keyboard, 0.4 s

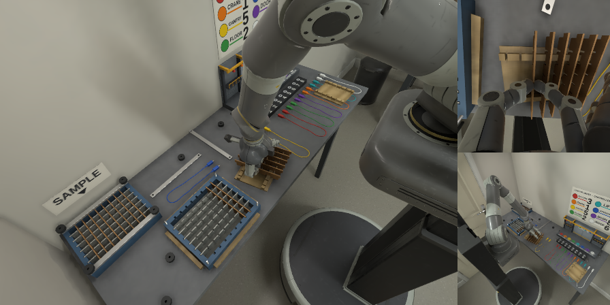R 48 712 521, 8 99 13, 47 -15 87, 0, tips 0 -12 175, 30 121 160, 0 9 178, -30 121 160. Base. Camera 1556, -6 77 64, 100 7 0

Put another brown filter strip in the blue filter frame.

> r26 thumb 0 2 -1 index 0 -9 6 middle 0 -3 -2 ring 0 -9 7
